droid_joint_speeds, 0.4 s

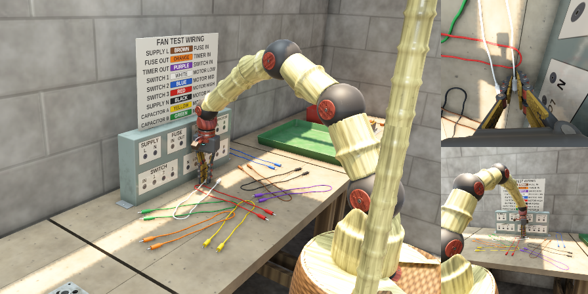R joints 17 36 22 71 -3 50 64, 705 -210 20, 2 -5 -100, 98 20 1, 11. Torso joints 126. Base. Camera -177 928 681, 55 -76 -35, -80 -60 4

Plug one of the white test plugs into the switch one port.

[0.00, -0.08, -0.04, 0.02, 0.00, 0.10, -0.01, 1.00, 0.000, 0.000, 0.000, 0.000]
